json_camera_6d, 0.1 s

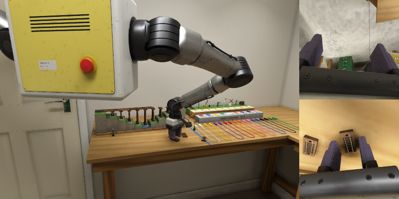R 137 194 966, 0 97 23, -74 16 -66, 37. L -556 -365 844, 0 97 24, 99 4 -16, 94. Base. Camera 444, 0 -97 -24
{"right": {"position": [0.137, 0.194, 0.966], "rotation": [0.677, 0.172, -0.716, -0.736, 0.158, -0.658], "gripper": 0.037}, "left": {"position": [-0.556, -0.365, 0.844], "rotation": [0.162, -0.233, 0.959, 0.987, 0.036, -0.158], "gripper": 0.094}, "base": [0.000, 0.000, 0.000]}

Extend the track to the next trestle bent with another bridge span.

{"right": {"position": [0.137, 0.207, 0.969], "rotation": [0.676, 0.173, -0.716, -0.737, 0.158, -0.657], "gripper": 0.037}, "left": {"position": [-0.555, -0.365, 0.844], "rotation": [0.162, -0.233, 0.959, 0.987, 0.036, -0.158], "gripper": 0.094}, "base": [0.000, 0.000, 0.000]}
